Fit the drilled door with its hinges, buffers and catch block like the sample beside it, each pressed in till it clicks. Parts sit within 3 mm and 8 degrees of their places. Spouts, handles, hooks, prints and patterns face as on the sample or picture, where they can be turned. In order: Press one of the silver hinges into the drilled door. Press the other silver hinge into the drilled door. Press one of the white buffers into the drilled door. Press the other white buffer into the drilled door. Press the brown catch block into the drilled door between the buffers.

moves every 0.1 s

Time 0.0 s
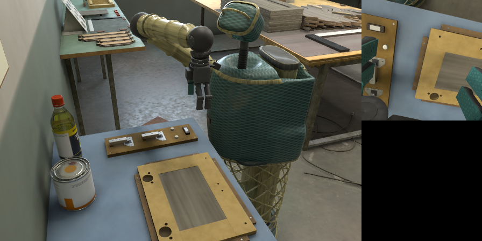C532 R521636498501600500522500403112e460594601

hold
B500500504
B498500514
B496500528
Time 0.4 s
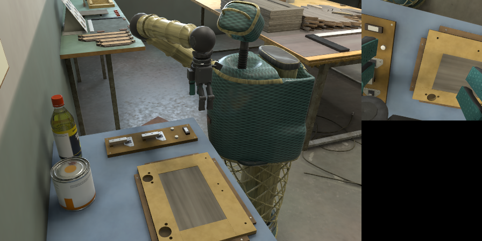C532 R524636497501600500525500403112e460595599

R502500499 B495500542
B494500553
R501500499 B492500562
B491499569
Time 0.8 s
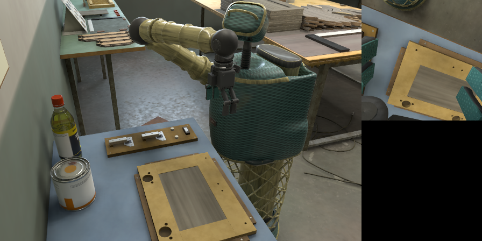C532 R543636488501600500541500409112e462594580

B491499573
B491499574
B491499571
B492499566
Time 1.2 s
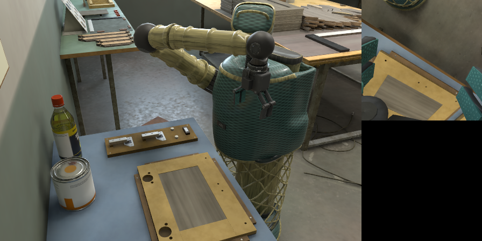C532 R570636482501600500560500420112e471594554

B493499558
B494500549
R499500500 B495500537
B497500524
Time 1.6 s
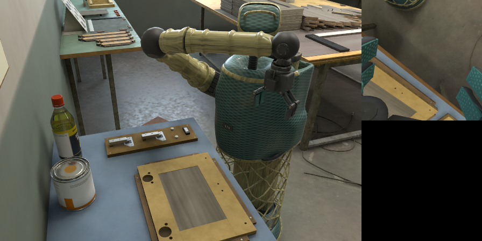C532 R587636482501600501570500429112e480594538

hold
R498500500
hold
hold
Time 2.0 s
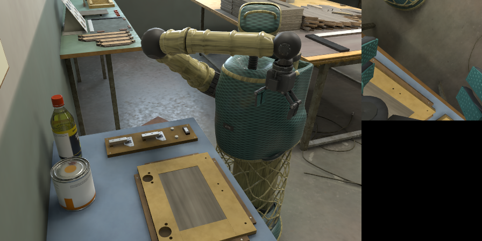C532 R587636482501600500571500429112e480595536

hold
hold
hold
R494501503
R487503506499498501500
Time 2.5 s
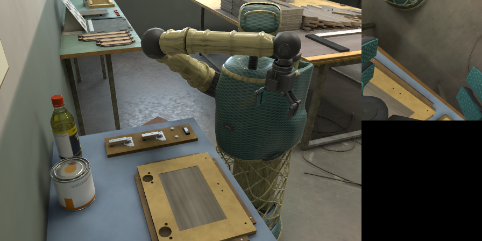C532 R586637482501600500571500429112e479595536

R475507510496495503500
R465509514493492505500
R458510517491489506500
R456511519491488507500
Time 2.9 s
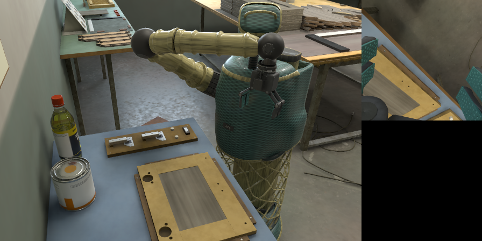C532 R572640488495599491579498438112e467597545

R455512519491488508500
R457511517491488508500
R464509515493491506500
R473507512495494504500
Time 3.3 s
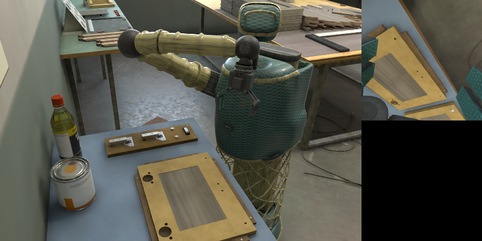C532 R553645495488596476588499453112e452602559

R484504506
R492502503
R497501501
hold
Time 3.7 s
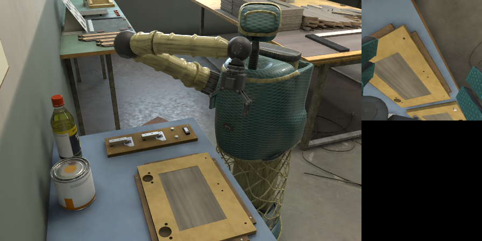C532 R548647497487596474589500455112e448604564

hold
hold
hold
R494502502500500500460
R486506505500501500460
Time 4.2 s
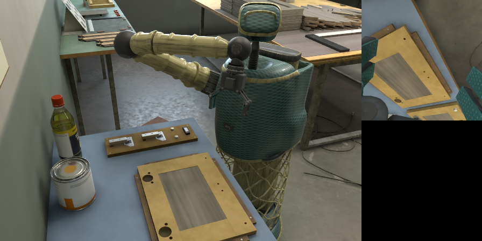C532 R548647497487596474589500455112e447605565

R474512510501505499460e481515517
R465517514503510497500
R458520516504514496500
R455521517504516495500
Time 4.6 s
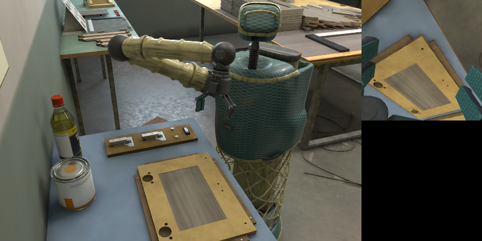C532 R533654503488597479582498443104e437612575

R454522518505516495460
R454522518505517496460e476526539
R454522518505517496475
R454522518505517495500
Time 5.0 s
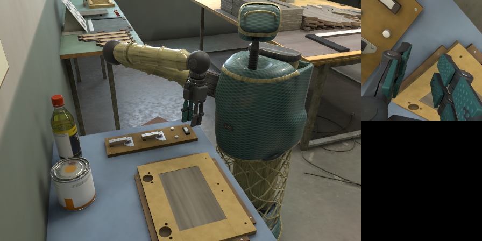C532 R513664510491599488565497424039e426624593

R454521518505517495500
R454522517505517496500
R455521517504516496500e489525541
R457520517504515496500e491525539
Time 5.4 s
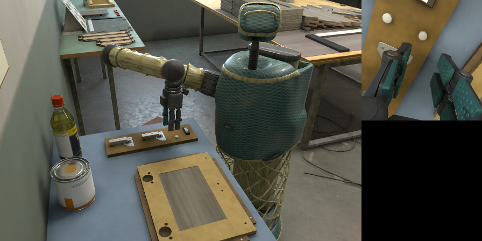C532 R492673518497600496544498410039e420635613

R462518515503511497500e494521534
R471514511502507499500e496516526
R483508506
R492504502
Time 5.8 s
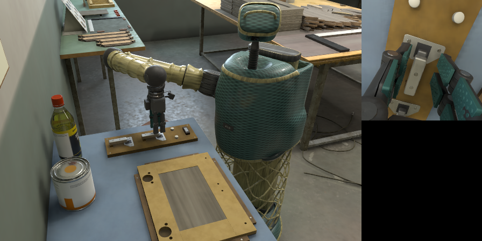C532 R479680523500600500533500405039e418642624

R497501500
R500500500500500500500
hold
hold
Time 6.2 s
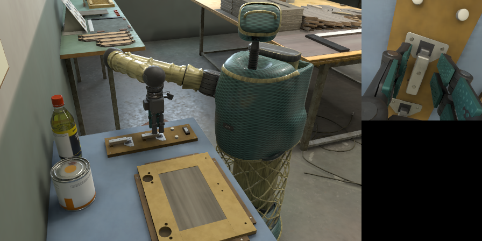C532 R478680523500600500533500405039e418642625

hold
hold
hold
R501499499
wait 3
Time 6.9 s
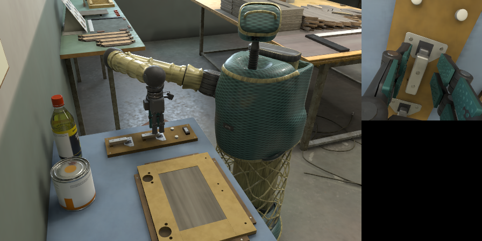C532 R478680523500600500533500405039e418642625

R501507499500501500500
R502514499
R502518499
R501518500500501500500
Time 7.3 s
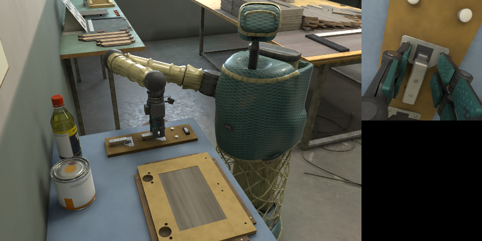C532 R479686523500600500532500405039e417644624

R500515500
R500510500
R501505500
hold
hold
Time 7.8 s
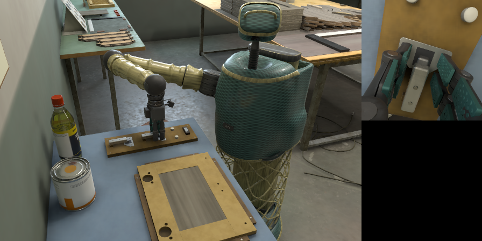C532 R479689523500600500531500405039e417645625

R501502500500500501490
R501500500500500501490
R500500500500500500490
R500501500500500500472
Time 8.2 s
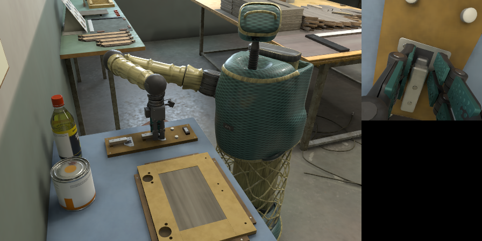C532 R479689523500600500531500405029e417645625

hold
hold
hold
hold
hold
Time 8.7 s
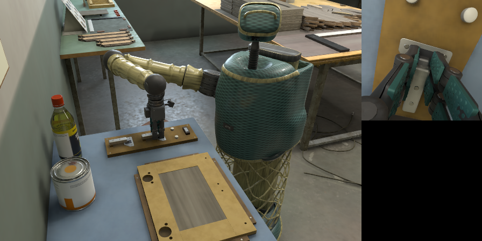C532 R479689523500600500531500405018e417645625

R500496500
R500491500
R500484498
R500479494e501493493
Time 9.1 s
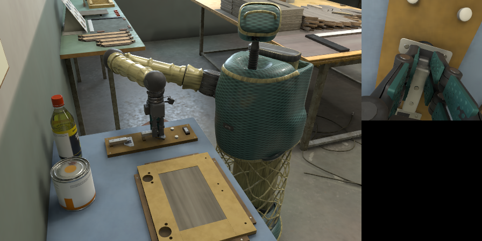C532 R479684522500600500531500405018e417644625

R498477480
R496480464
R495488451
R494497446
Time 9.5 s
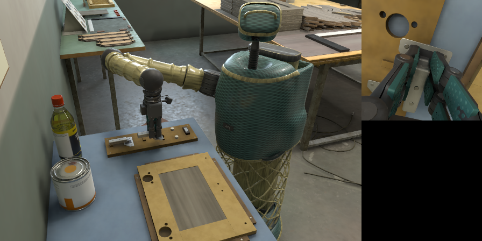C532 R477677506500600500531500405018e418639612

R493501445e505499452
R493502445e506501453
R494502445e508500454
R494502445e510499455
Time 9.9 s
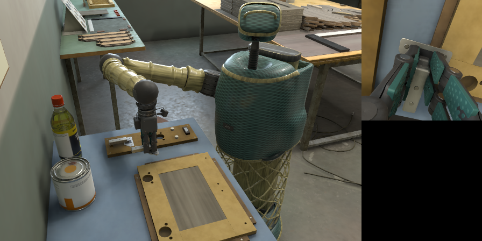C532 R474677482501600501531500405018e421638591

R494502445e512500455
R494502447
R495502455
R496501465
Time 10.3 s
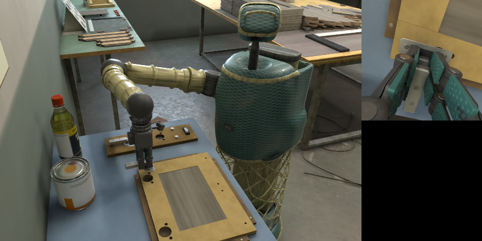C532 R471678461500600500531500405018e427638572

R497501478
R498501489500500500500
R499500496
hold
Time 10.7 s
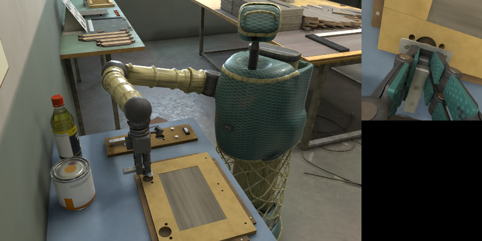C532 R471678456500600500531500405018e429638567

hold
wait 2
R502504500
R503510500
R503516499
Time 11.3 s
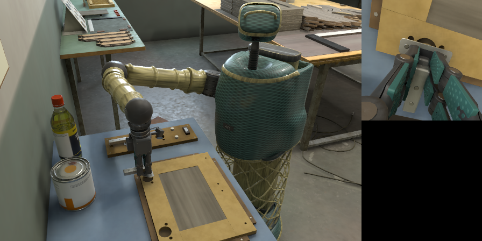C532 R471680456500600500531500405018e429639567

R502518499
R502515500
R501510500
R501509500
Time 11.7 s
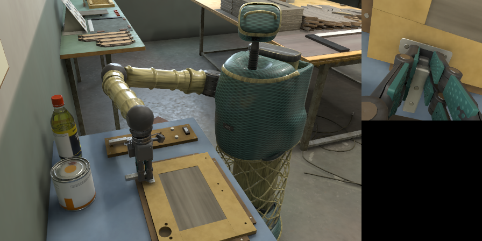C532 R472687456500600500531500405018e428642567

R500509500500501500500
R500506500
hold
hold
R500509500
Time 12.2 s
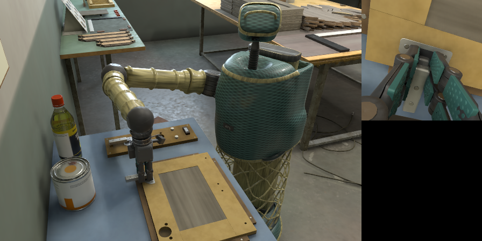C532 R472688456500600500530500405018e428642567

R500512500e498509499
R500516499
R500520499
hold
